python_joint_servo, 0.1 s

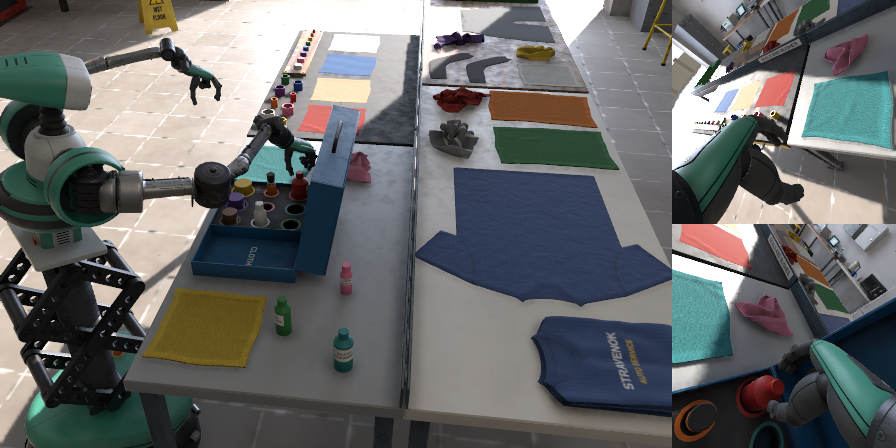R joints 88 25 -77 61 55 -63 40, 716 -140 938, 2 0 -100, 100 0 2, 47, tips 15 16 124, 24 78 125, 6 78 125, -10 41 66, -22 39 59. L joints 107 58 -89 83 -99 64 -159, 633 312 1040, 0 0 -100, -99 11 0, 66, tips 15 -6 125, 23 -88 126, 6 -87 126, -10 -40 66, -22 -39 59. Torso joints 236. Base. Camera -284 -1634 2002, 50 64 -58, 79 -61 0
right.servo_j([1.542, 0.437, -1.344, 1.070, 0.958, -1.101, 0.693])
right.gripper.move(0.047)
right.move_thumb(0.015, 0.016, 0.124)
right.move_index(0.024, 0.078, 0.125)
right.move_middle(0.006, 0.078, 0.125)
right.move_ring(-0.010, 0.041, 0.066)
right.move_little(-0.022, 0.039, 0.059)
left.servo_j([1.860, 1.009, -1.554, 1.452, -1.725, 1.121, -2.770])
left.gripper.move(0.066)
left.move_thumb(0.015, -0.006, 0.125)
left.move_index(0.023, -0.088, 0.126)
left.move_middle(0.006, -0.087, 0.126)
left.move_ring(-0.010, -0.040, 0.066)
left.move_little(-0.022, -0.039, 0.059)
torso.move(0.236)
base.move(0.000, 0.000, 0.000)

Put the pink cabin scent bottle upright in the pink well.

right.servo_j([1.575, 0.465, -1.320, 1.116, 0.978, -1.165, 0.681])
right.gripper.move(0.048)
right.move_thumb(0.015, 0.015, 0.124)
right.move_little(-0.021, 0.039, 0.058)
left.servo_j([1.861, 1.010, -1.554, 1.454, -1.726, 1.121, -2.768])
left.gripper.move(0.067)
left.move_little(-0.021, -0.039, 0.059)
